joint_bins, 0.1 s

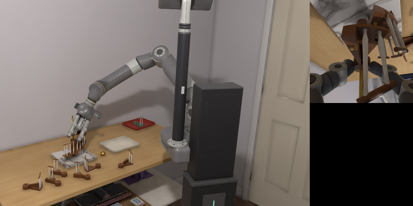R joints -17 51 49 93 -39 31 -119, 438 596 170, -2 51 -86, -100 -2 1, 21, tips 0 -22 175, 30 99 175, 0 22 177, -30 99 175. Torso joints 793. Base. Camera -1366 643 873, 92 -26 -29, -26 -96 4

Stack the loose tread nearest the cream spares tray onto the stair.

127 130 127 128 127 126 129 11 128 128 128 128 128 128 128 128 128 128 128 128 128 128 128 128
